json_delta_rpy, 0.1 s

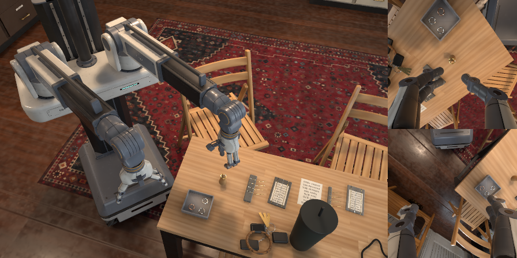R 666 -21 999, 0 0 -100, 0 100 0, 126, tips 0 -75 146, 12 74 147, -12 74 147. L 648 302 926, 0 0 -100, -100 2 0, 33, tips 0 26 146, 12 -24 147, -12 -25 147. Camera 1141 -78 1851, -56 29 -78, 46 89 -1

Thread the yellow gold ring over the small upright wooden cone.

{"done": true}
